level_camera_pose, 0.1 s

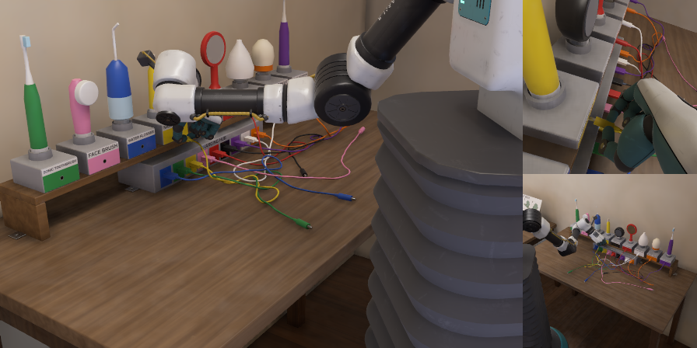R -162 445 1284, -30 93 23, 65 2 76, 0, tips 17 34 107, 19 53 109, 6 45 62, -10 43 56, -22 42 50. Base. Camera 533, 0 38 93, 100 1 0
R460611571470593523565502576000t500500500i500500500m500500500r500500500l500500500 B500500500

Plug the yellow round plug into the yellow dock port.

R459611571470593523565502576000t504520487i506479483r500500499l501499500
